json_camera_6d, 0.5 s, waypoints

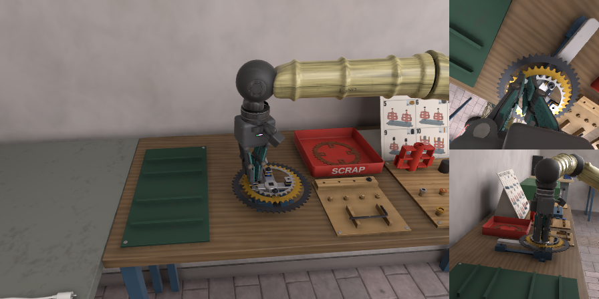R 68 51 766, 1 84 55, 94 -19 28, 8. Camera 558, -2 -84 -55
{"arm": {"position": [0.068, 0.051, 0.766], "rotation": [-0.340, -0.513, 0.788, 0.940, -0.194, 0.280], "gripper": 0.008}}

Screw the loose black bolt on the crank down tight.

{"arm": {"position": [0.082, 0.054, 0.766], "rotation": [0.648, -0.422, 0.634, 0.762, 0.343, -0.550], "gripper": 0.000}}
